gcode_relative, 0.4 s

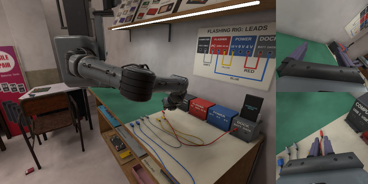R 487 -109 66, -6 69 -72, 100 9 0, 18. L 411 258 104, 98 -19 -7, -13 -87 47, 94. Base. Camera 256 -880 478, 6 93 -36, 100 -8 -3

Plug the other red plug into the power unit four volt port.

T1 G91 G1 X-1.9 Y2.0 Z-9.1 A-0.1 B0.2 C2.0 S17.6
